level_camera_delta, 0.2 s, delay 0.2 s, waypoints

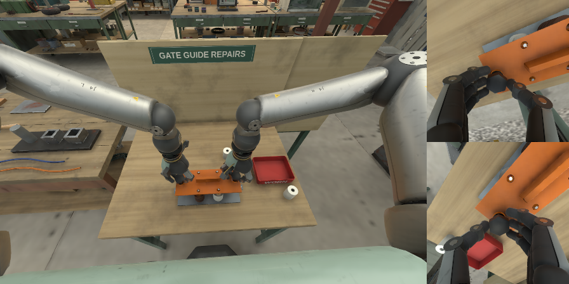R 90 556 286, 0 100 0, -78 0 63, 33, tips 0 -24 144, 23 23 145, 0 27 146, -23 22 146. L -131 556 279, -1 100 0, 92 1 -40, 33, tips 0 24 144, 23 -22 145, 0 -26 147, -23 -23 145. Base. Camera 1523, 0 77 64, 100 0 0

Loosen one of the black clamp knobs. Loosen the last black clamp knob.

R500500500500459500485t500507498i500497499m500492498r500497499 L500500502502392500485t500492498i500504500m500511498r500504499 B500500500
